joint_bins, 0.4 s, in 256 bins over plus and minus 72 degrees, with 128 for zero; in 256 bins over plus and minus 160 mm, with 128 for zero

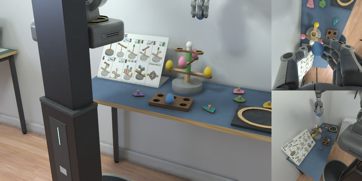R joints 60 50 69 89 158 -89 19, 623 -171 437, -1 0 -100, -92 -38 1, 39, tips 0 -29 175, 30 26 177, 0 33 179, -30 27 177. Torso joints 935. Base. Camera -738 -926 668, 69 61 -39, 66 -75 -1

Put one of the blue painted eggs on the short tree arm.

121 142 119 129 110 142 129 40 128 128 128 128 128 128 128 128 128 128 128 128 129 128 128 128
